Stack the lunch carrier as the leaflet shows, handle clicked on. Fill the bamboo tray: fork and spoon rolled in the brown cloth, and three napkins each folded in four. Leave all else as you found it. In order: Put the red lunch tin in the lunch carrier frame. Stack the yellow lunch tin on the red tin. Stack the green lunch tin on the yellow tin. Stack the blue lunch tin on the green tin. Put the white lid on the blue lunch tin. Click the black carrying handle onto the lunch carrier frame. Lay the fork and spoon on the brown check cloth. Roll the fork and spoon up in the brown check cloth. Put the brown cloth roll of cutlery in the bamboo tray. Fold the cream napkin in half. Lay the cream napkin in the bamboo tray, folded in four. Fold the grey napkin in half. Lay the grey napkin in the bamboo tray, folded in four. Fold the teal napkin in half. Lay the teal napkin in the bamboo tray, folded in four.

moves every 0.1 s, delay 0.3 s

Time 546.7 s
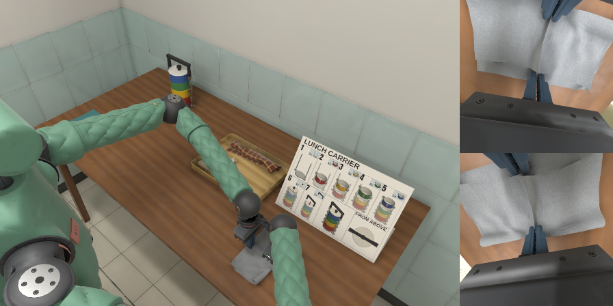C543 R532789422495600504567500574006e518707297 L513789439507599492432499426006e436709544

hold
hold
hold
hold
R498501500
hold
hold
R498502500
L499501501
hold
L499502501
R498501500
hold
hold
R498502500
hold
hold
hold
hold
R498501500
hold
hold
R498502500
hold
hold
hold
R498501500
hold
hold
R498502500
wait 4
R498501500
hold
hold
R498502500
hold
hold
hold
R498501500
hold
R499502500500500500497 L499502501500499500497
hold
hold
R498501500
hold
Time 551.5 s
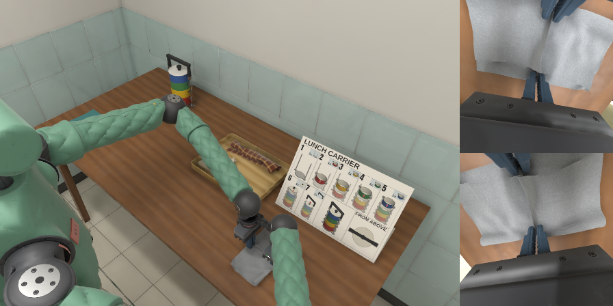C543 R532789422495600505567500574006e518707297 L513789439507599492433499426006e436709544

hold
R498502500
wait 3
R498499500 L499499501
R498495500 L499495500
R499490500 L499490500501500499500
R499485500 L498485500
R498481501 L497482500
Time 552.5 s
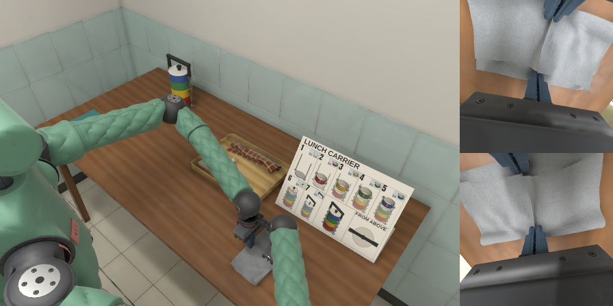C543 R532789422495600504567500574002e518707297 L513789439507599492433499426002e436709544

R498479501 L498480501
R498479501 L499479501
R499479500 L499479500
R499479500 L499479500e503491498
R499479500 L499479500e502489500
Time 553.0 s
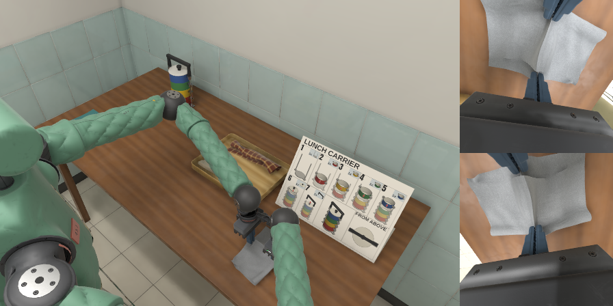C543 R532780422495600504567500574002e518704296 L512779440508599493433500426002e436704545

R499479501e503491506 L499478500
R498479502 L498480501500501500500
R498479504 L498480503
R498480504 L498480504
R498480506 L498480505
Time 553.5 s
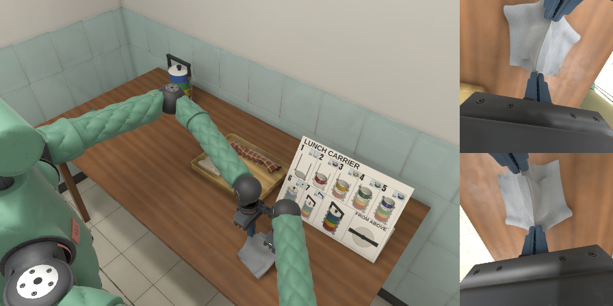C543 R532769422495600504567500574002e518698295 L512769440508599493433500426002e436697546

R497480507 L497481507500500499500
R497481508 L497481508
R497481508499500499500 L497481509
R497481509 L497481509
R497481509 L497482508499500500500
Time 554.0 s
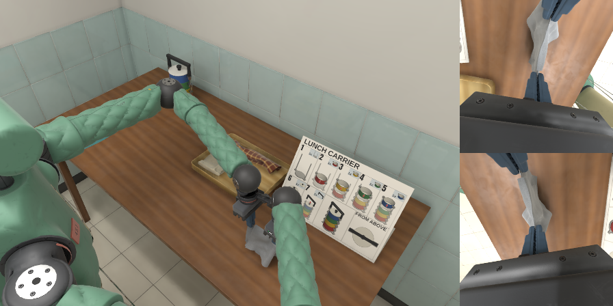C543 R532758425494600504567500574002e519695298 L512758443509599493432501426002e434693549

R497484508 L497483507
R497486506 L497486506e498493502
R498489505 L498489505500500499500e498495502
R498491503 L498491503
R498495502 L498495502
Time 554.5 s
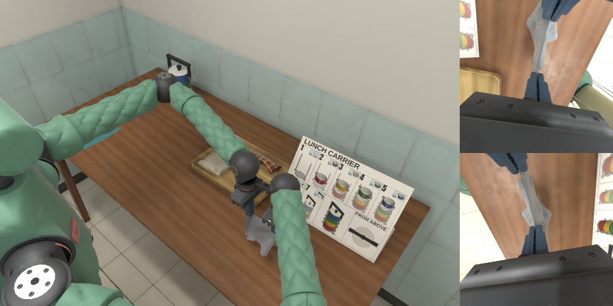C543 R531750429495600504567501574002e521691302 L511750447509599492432500426002e430688552

hold
hold
hold
hold
hold
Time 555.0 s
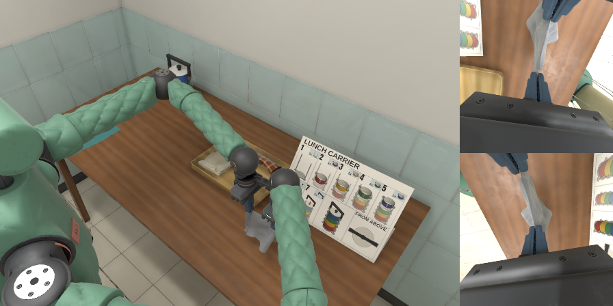C543 R530748430495600504567500574002e521691303 L511748448510599492432501426002e430687553

hold
hold
hold
hold
hold
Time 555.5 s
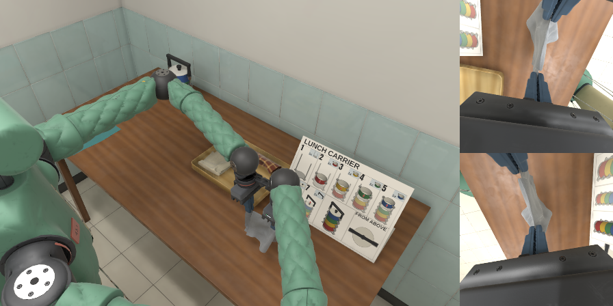C543 R530748430495600504567500574002e521691303 L511748448510599492432501426002e430687553

R499498501
R498498504 L497498504
R497497507e504499512 L497498507
R495497512 L496498511e495503505
R495497515e505501518 L495497515
R494496518e506504523 L495495519
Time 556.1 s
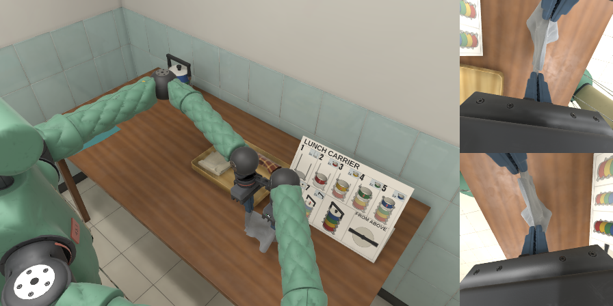C543 R530748431495600504567501574002e521690304 L510748449510599492432501426002e428687554

R493499520 L493500520e489506510
R494496523e506504527 L494496522e486501511
R494496522 L494495522e487499510
R492499521 L493499522
R493495522500500499500 L493496522
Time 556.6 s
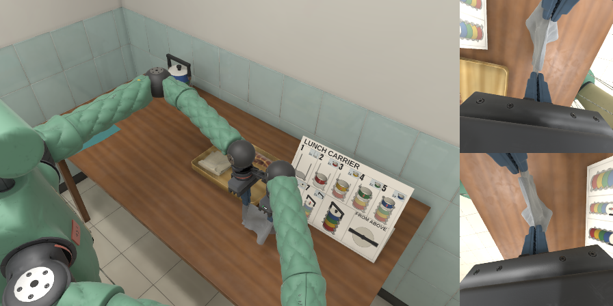C543 R528747441495600504567501574002e524688314 L508747458510599492432501426002e421686560

R493497522 L493497522
R494497522 L493497522
R494496522 L494497522
R493496522 L494497521
R494497522 L493496522
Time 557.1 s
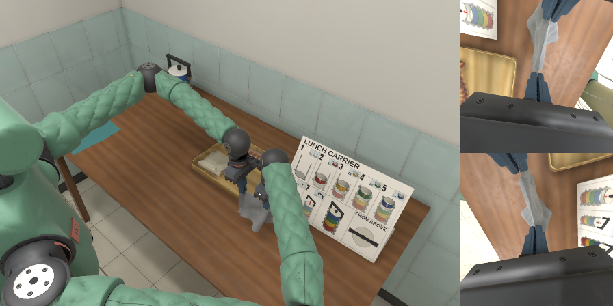C543 R525746453496600503567500574002e526689326 L505746470510599492432501426002e412686566

R494497521e502501526 L493496521e487500508
R493497521e502500526 L494496521e488499508
R494496521e501501527 L494496522e486501508
R494496521 L495497521
R495497521 L496497521
